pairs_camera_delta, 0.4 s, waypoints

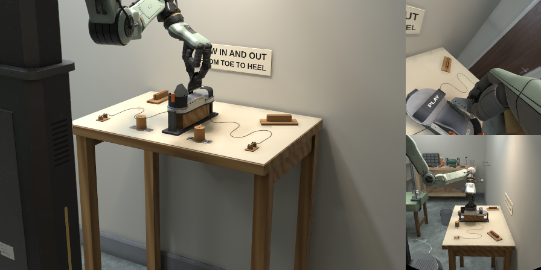R -22 -184 1805, -3 97 24, 88 13 -46, 0, tips 19 47 148, 30 62 150, 8 64 149, -13 52 67. Base. Camera 1380, 1 -95 -33

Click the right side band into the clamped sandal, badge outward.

position x=-3 y=+6 z=+3 rotation rx=-0.4 ry=+2.1 rz=-2.5 thumb thumb_x=+2 thumb_y=+20 thumb_z=-8 index index_x=-2 index_y=-11 index_z=-5 middle middle_x=-1 middle_y=-8 middle_z=-5 ring ring_x=+0 ring_y=+0 ring_z=+0
